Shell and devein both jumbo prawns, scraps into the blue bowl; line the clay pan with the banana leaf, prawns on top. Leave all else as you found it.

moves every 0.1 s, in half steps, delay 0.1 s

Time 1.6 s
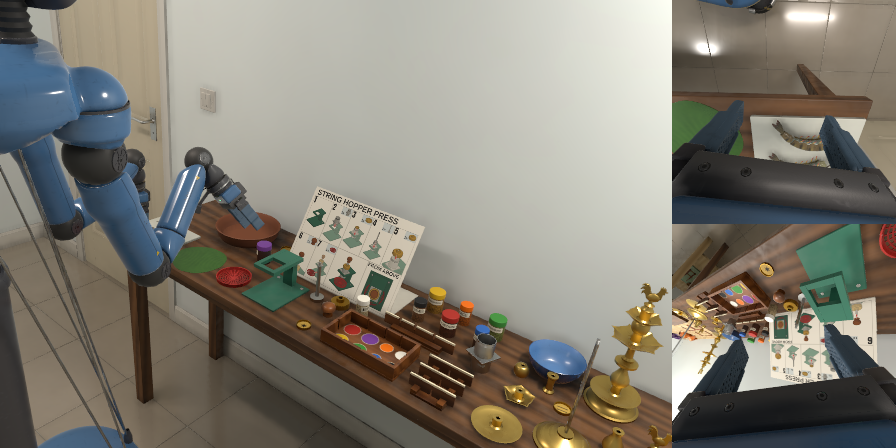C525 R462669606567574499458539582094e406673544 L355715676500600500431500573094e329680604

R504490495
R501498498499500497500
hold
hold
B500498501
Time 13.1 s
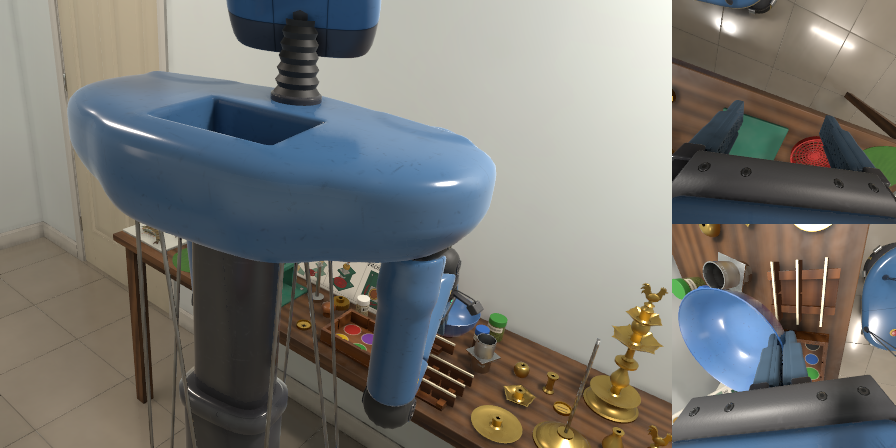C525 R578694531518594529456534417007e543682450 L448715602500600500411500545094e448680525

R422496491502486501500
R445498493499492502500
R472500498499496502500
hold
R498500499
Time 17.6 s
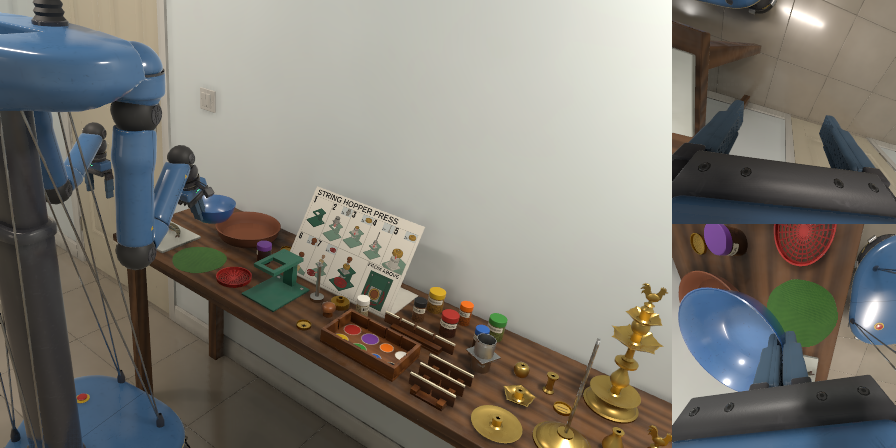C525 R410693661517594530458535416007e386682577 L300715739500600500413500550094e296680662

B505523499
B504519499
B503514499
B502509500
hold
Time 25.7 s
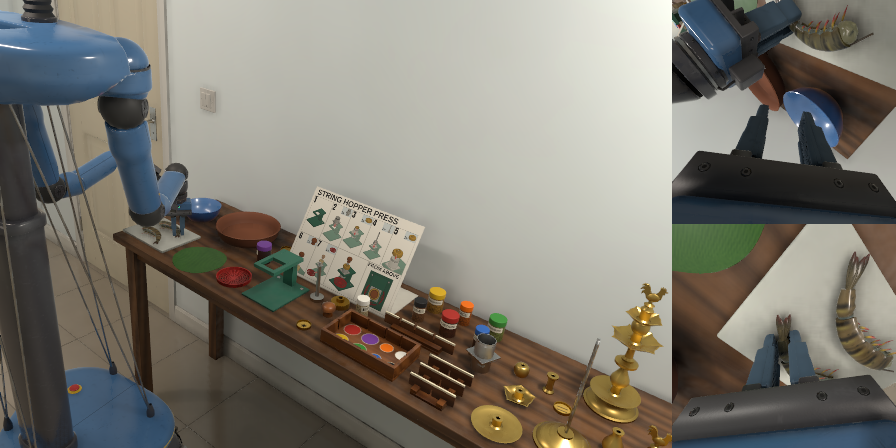C525 R380736708500600500404500471017e379676628 L371708733583556493463564567038e291681664

hold
hold
hold
R499498502505500503500
R498494504513500506500
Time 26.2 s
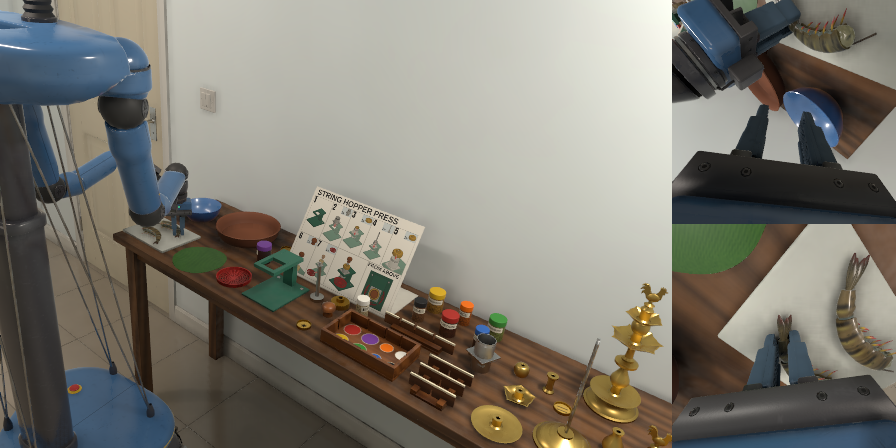C525 R380735708500600500404500471015e379677627 L371708733583556493463564567038e291681664

R497492505519500511500
R495488506524500514500
R495488506526500515500
R496486507529500514500
R496484507531500515500
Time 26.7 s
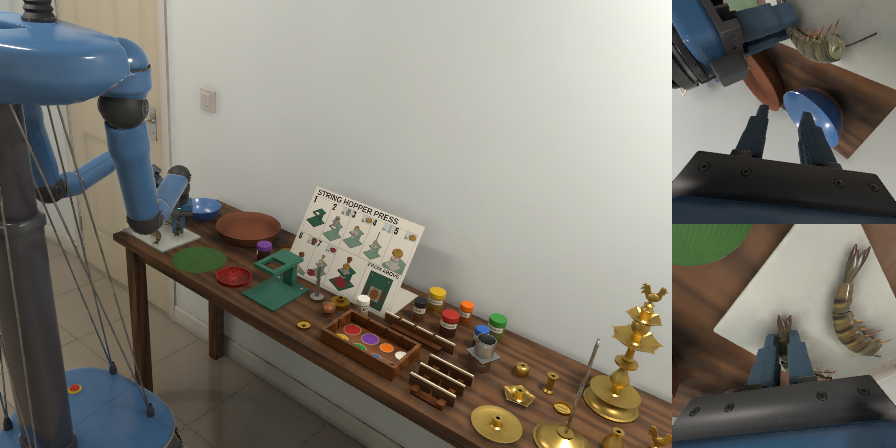C525 R379733710489597521405495470015e380680617 L371708733583556493463564567038e291681664

R496484507530500517500
R496484507530500517500 L505500494
R496484507530500517500 L509500487
R496482505530500517500 L510500485
R496482505530500517500 L510500485
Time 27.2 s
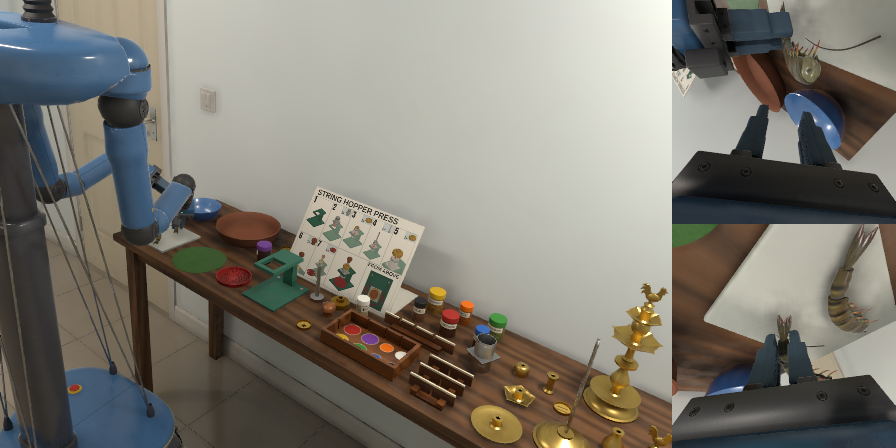C525 R378729712476586545406490468015e380682607 L372708732583556492463564567038e291681663

R497484505529500514500 L511500486
R497484505527500513500 L511500486
R498486504520500510500 L510500485
R499492502513500506500 L509500487
R501496503507502504500 L506500492
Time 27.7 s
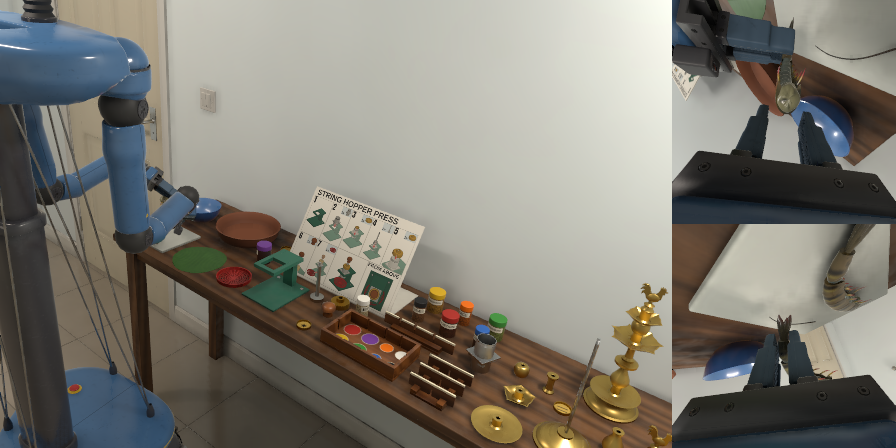C525 R378724713466568565407487465015e379682597 L375708727583556493463564567038e290682660

R500500500
hold
hold
L500504491499500502500
L500510482498502504500
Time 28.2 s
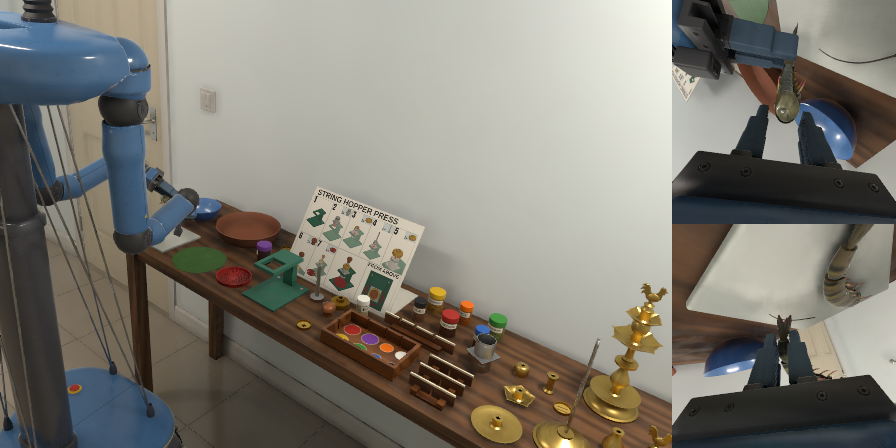C525 R378724713466567566407486466015e379682597 L375709726582556492462564567038e290682660

L495512478498504504500
L491510478499502502497
L487508480
L487506485
L491504491
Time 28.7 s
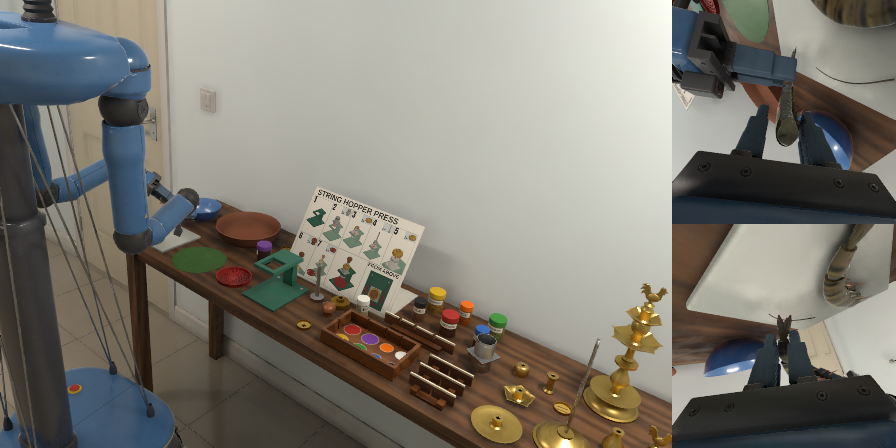C525 R378724713466567566407486466015e379682597 L373711721581557491462564567037e288682655

hold
L500500500500500500497
hold
L500500500500500500497
hold
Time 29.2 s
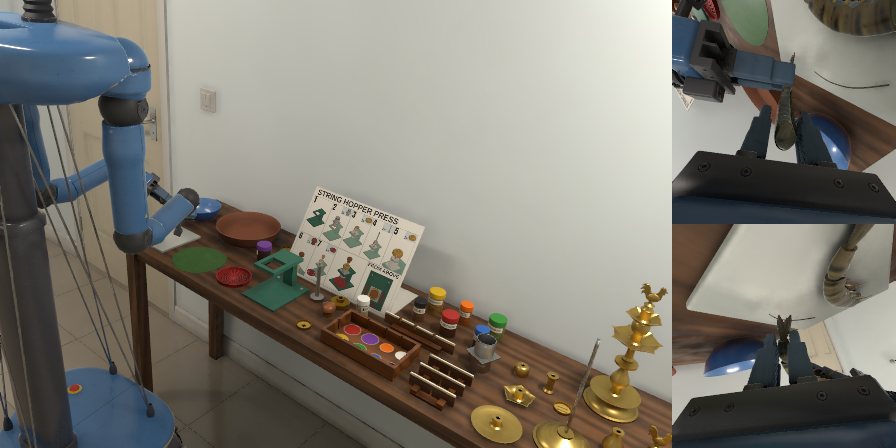C525 R378724713466567566407486466015e379682597 L372712720581557491462564567029e288682655

L500498500500500500497
hold
L500500500500500500497
hold
hold
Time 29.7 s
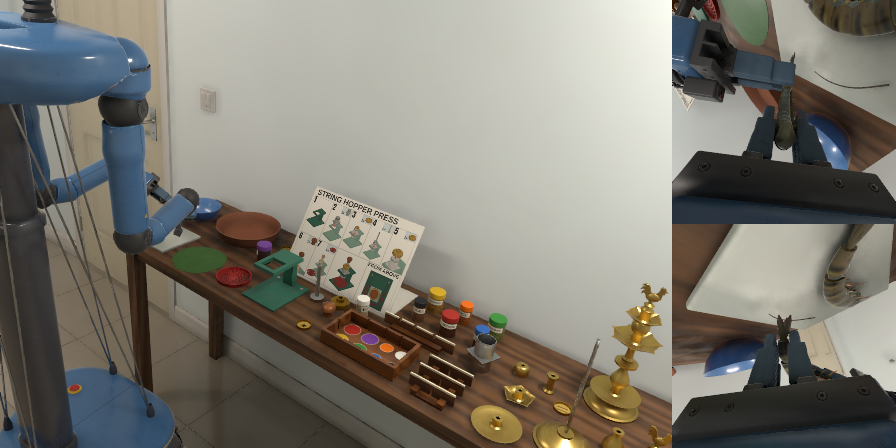C525 R378724713466567566407486466015e379682597 L372712720581557491462564567025e288682655

L503496504
L505494509
L507492512
L511492514
L519484525
L527478540501502503500
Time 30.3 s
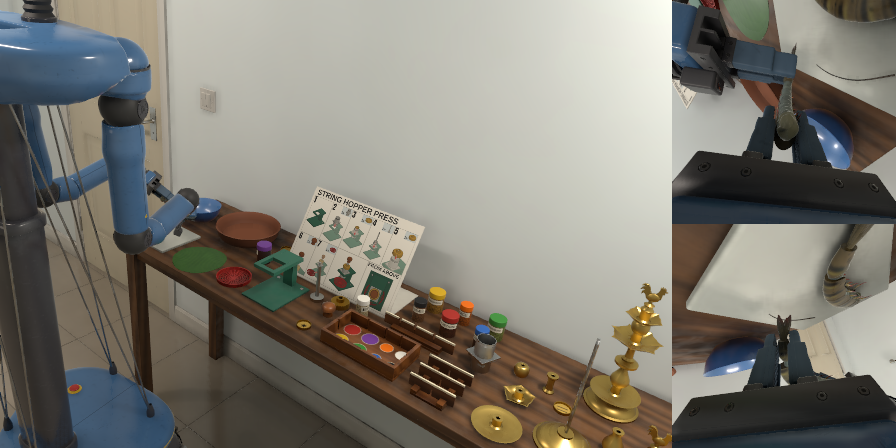C525 R378724713466567566407486466015e379682597 L374710723581557491462564567025e290682659

L534488548506506510500
L539502552514508516500
L540514555519510520500
L541520553520512523500
L540530555518512522500
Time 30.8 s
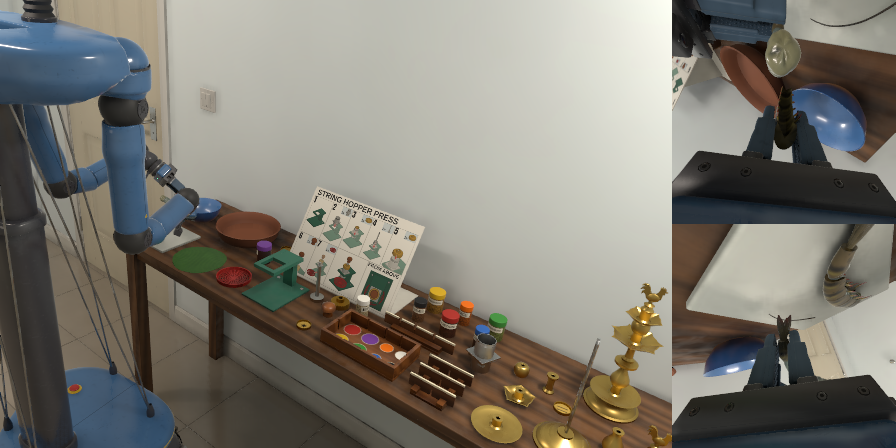C525 R378724713466567566407486466015e379682597 L385710737573568492460551576024e302677676

L542540556515508519500
L540546551508504511500
L534548545505502504500
L525542535
L517532524
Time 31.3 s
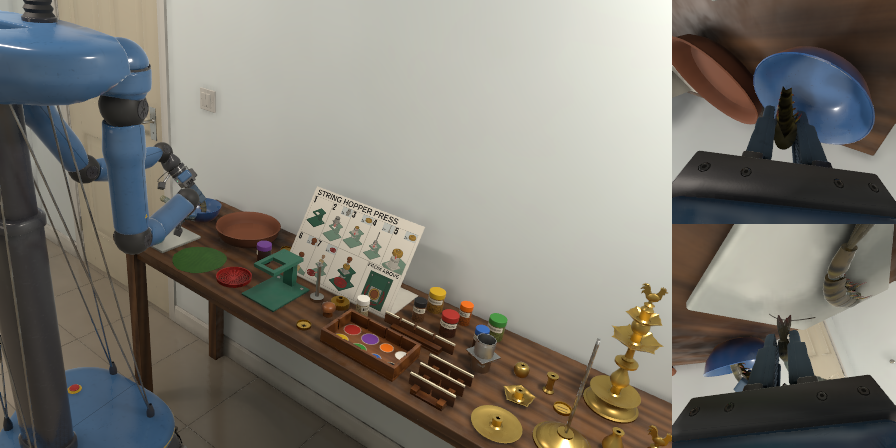C525 R378724713466567566407486466015e379682597 L396722751564577495460539583024e313669689

L507516512
L503504504
L500500500
hold
L500498500500500500516
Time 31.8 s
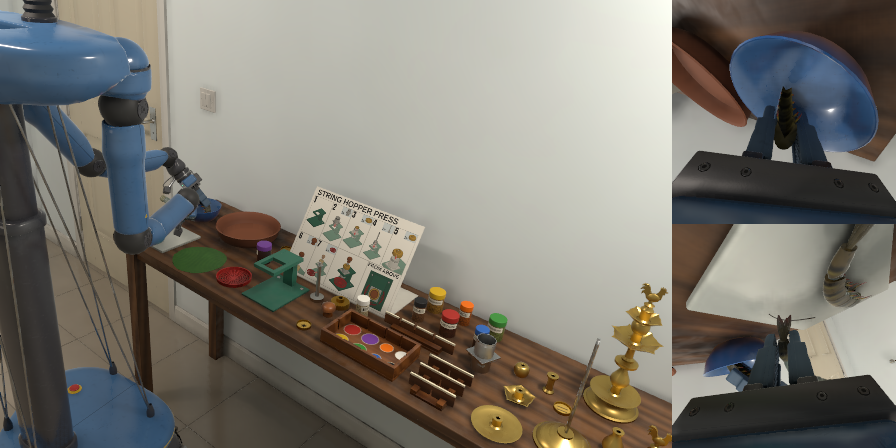C525 R378724713466567566407486466015e379682597 L397725753564577495460539583024e314667691

R502500496495498497500
R505502494489498495500 L498496499
R508504493482500491500 L490484497
R510506489475500488500 L478472496
R513506486472500484500 L461460488502504505500
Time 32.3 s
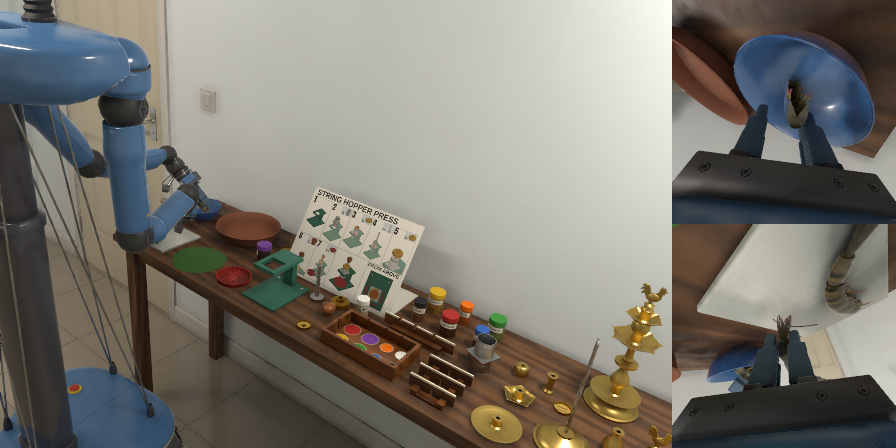C525 R379725712470577557406488467015e380682600 L395721753564577495460539583040e313669690

R514506485472500484500 L451458478504508511497
R514506485472500484500 L449480468505514518500
R514506485469500485500 L453504464506520523500
R514506485469500485500 L459514462509522527500
R514506485470498483500 L459518462509520527500
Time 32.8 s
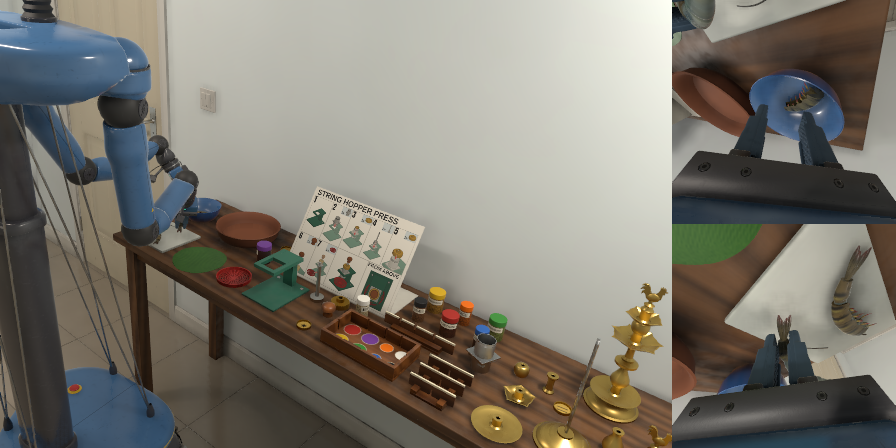C525 R383727708481592535405492469015e381681607 L383717746551585493465529589038e309672685

R515504483470498483500 L458518464509520527497
R515502483470500483500 L459518462509522527500
R514502485472500484500 L458514464507522526497
R513502486475500488500 L458514464507520526500
R510500489480500490500 L458514464509520527497
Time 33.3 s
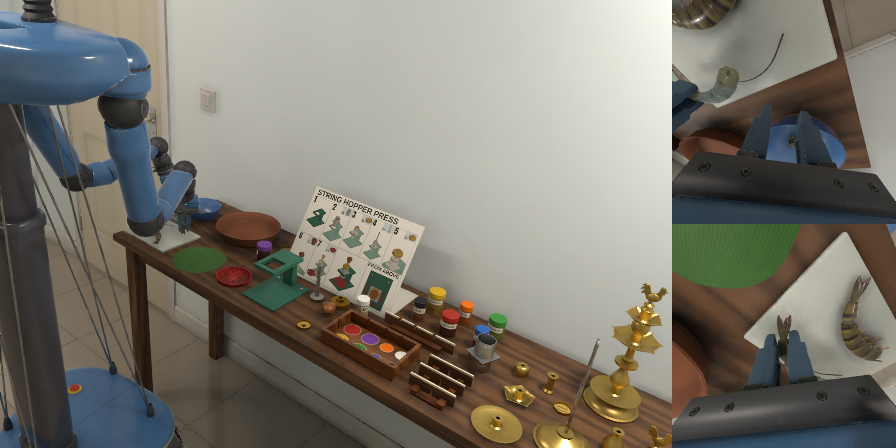C525 R387728703496600506405498470015e381679620 L370722735525597493480512597031e306676677

R506500492487500491500 L458516464509520527500
L460514467508520524497
R501500498498500499500 L464512469507518521500
L470508474506514519497
L481506484505510513500
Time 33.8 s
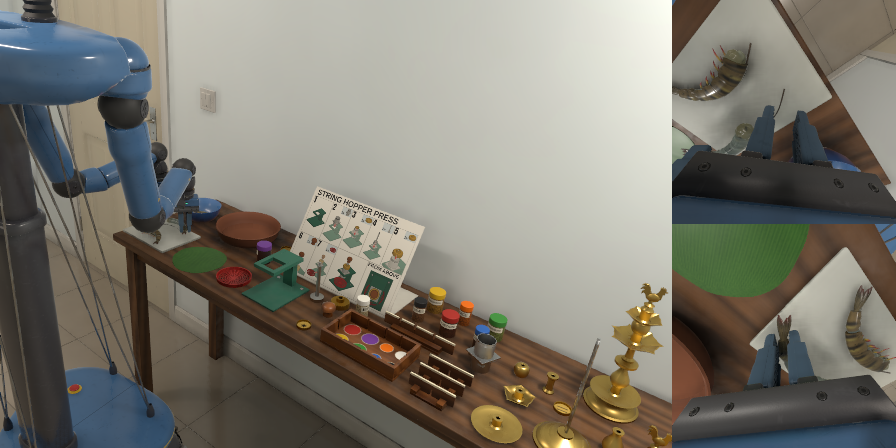C525 R388728702500600500404500470015e381678623 L361726727504600499495502600023e304678671

L490504493
hold
hold
hold
L500512500500502500497
L502526501
